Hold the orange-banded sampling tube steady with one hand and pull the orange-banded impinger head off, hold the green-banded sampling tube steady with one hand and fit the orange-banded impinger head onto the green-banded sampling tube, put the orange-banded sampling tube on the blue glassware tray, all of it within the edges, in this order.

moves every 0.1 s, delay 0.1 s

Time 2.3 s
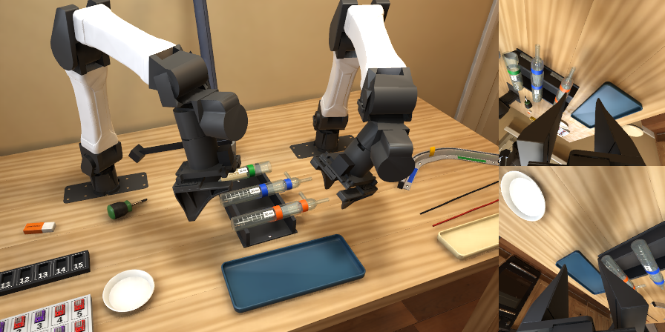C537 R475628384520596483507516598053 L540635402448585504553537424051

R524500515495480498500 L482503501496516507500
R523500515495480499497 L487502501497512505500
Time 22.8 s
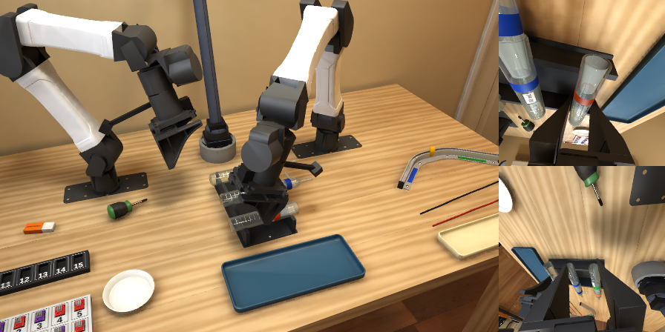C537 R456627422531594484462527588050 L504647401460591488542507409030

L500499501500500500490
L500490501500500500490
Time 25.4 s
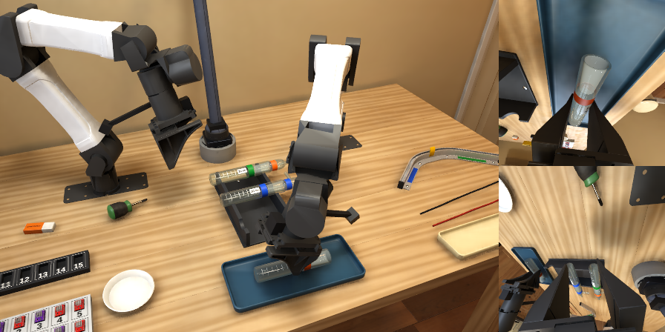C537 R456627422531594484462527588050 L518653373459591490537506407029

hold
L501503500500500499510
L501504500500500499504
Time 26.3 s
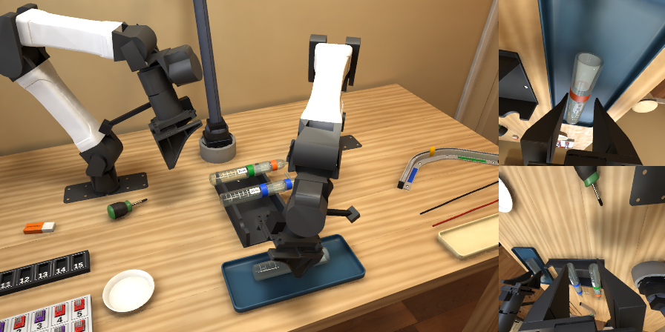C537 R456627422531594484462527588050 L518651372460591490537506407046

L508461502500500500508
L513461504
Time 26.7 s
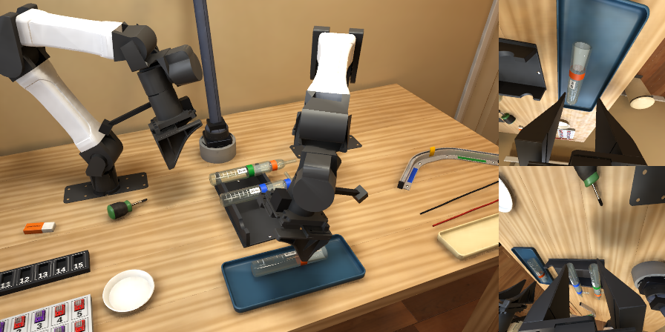C537 R456627422531594484462527588050 L522636373460591490538506408060

L507485503
L503493502
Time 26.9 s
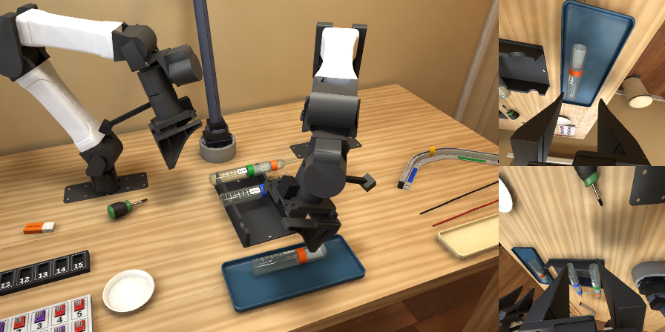C537 R456627422531594484462527588050 L524632374460591489538506407060

L501497501
hold
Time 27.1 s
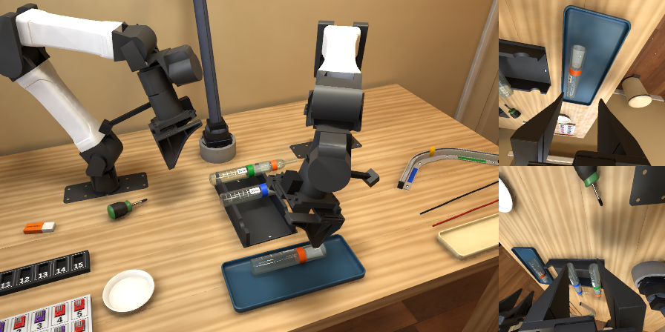C537 R456627422531594484462527588050 L524631374460591489538506408060

hold
hold
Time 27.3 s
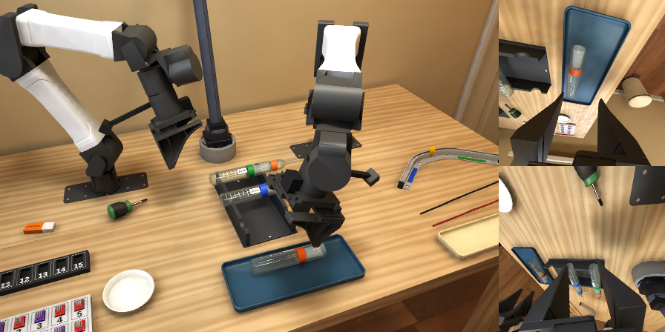C537 R456627422531594484462527588050 L524631374460591490538506408060

hold
hold
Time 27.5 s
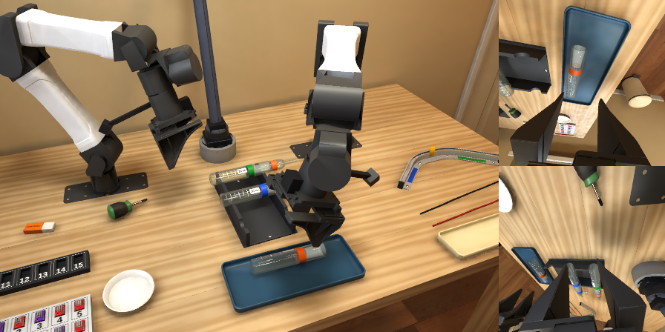C537 R456627422531594484462527588050 L524631374460591490538506408060

hold
hold
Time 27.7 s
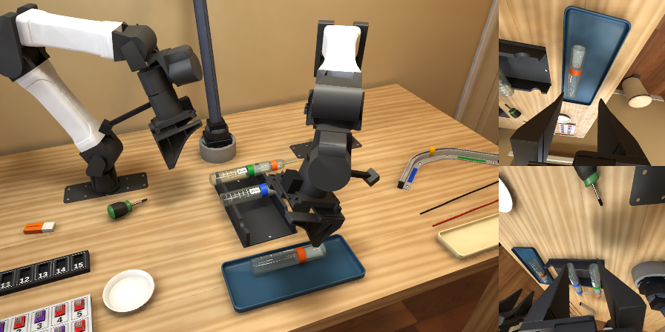C537 R456627422531594484462527588050 L524631374460591490538506408060

hold
hold
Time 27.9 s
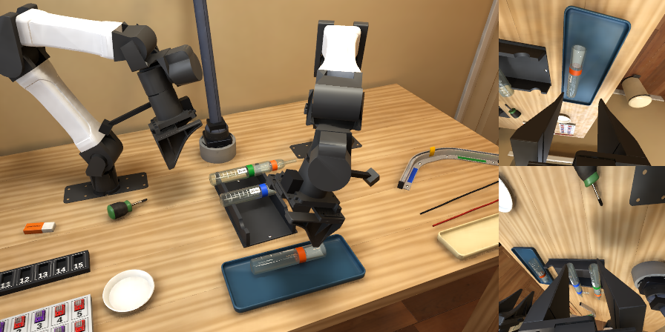C537 R456627422531594484462527588050 L524631374460591490538506408060

done
